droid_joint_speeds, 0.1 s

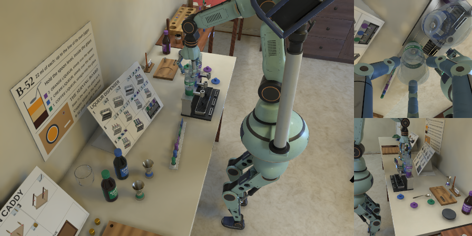R joints 7 1 112 1 60 168, 383 -48 260, 0 0 -100, -100 -7 0, 52, tips 0 -34 147, 29 17 146, -29 17 146. Torso joints 288. Base. Camera 112 1165 1094, 20 -71 -68, -96 -27 0

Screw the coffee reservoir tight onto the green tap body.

[0.00, 0.00, -0.03, 0.00, 0.04, -0.98, 0.58, 0.000, -0.014, 0.000, 0.000, 0.000, 0.000, 0.000, 0.000, 0.000, 0.000, 0.000, 0.000, 0.00]
